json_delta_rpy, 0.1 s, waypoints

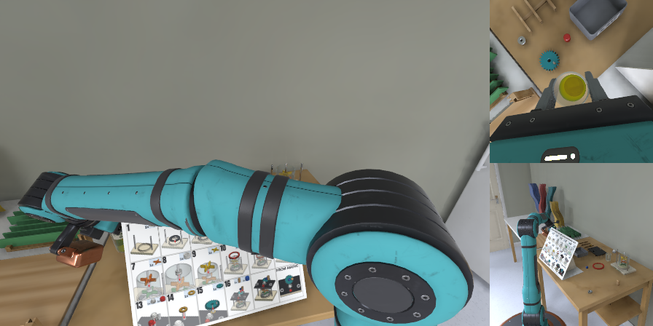R 369 626 938, 48 -12 -87, -24 -97 0, 51. Base. Camera -66 252 1393, 88 6 -47, 7 -100 -1

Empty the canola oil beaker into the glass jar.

{"arm": {"position": {"x": 94.0, "y": -39.0, "z": 15.4}, "rotation": {"roll": -0.1, "pitch": -0.5, "yaw": -15.4}, "grip": 0.37}, "base": {"forward": 0.1, "left": -0.5, "turn_left": 0.0}}
